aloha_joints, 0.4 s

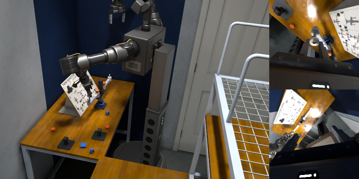R joints 159 15 -105 112 -62 63 -141, 329 -81 1481, 0 0 -100, -40 -92 0, 110. L joints 89 66 -112 134 -66 -3 29, 306 333 1033, -15 -21 -97, 81 -58 0, 31. Torso joints 913. Base. Camera -619 1626 2013, 35 -79 -50, -89 -44 7
[1.545, 1.143, -1.957, 2.332, -1.144, -0.059, 0.505, 0.28, 2.783, 0.255, -1.830, 1.954, -1.077, 1.100, -2.460, 1.00, 0.913, 0.000, 0.000, 0.000]

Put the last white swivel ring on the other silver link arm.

[1.491, 1.119, -2.011, 2.278, -1.071, -0.117, 0.450, 0.00, 2.783, 0.255, -1.830, 1.955, -1.077, 1.100, -2.460, 1.00, 0.914, 0.000, 0.000, 0.000]
